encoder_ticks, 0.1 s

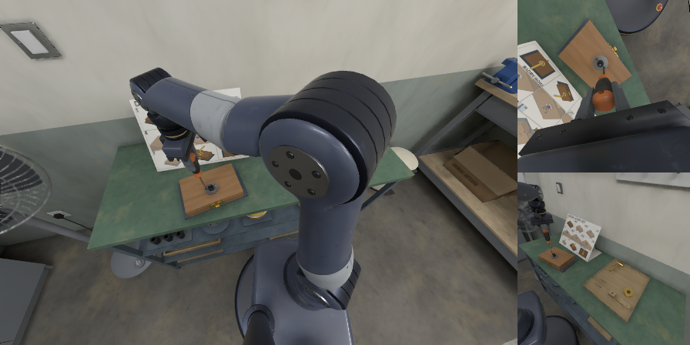R joints -55 25 72 0 83 -38, 323 375 1032, 1 0 -100, -100 -5 -1, 31. Torso joints 428. Camera 12 158 1443, 57 3 -82, 6 -100 0
1423,2332,2867,2046,2990,1619,31,428

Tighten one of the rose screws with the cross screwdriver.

1421,2333,2873,2047,2985,1945,22,428
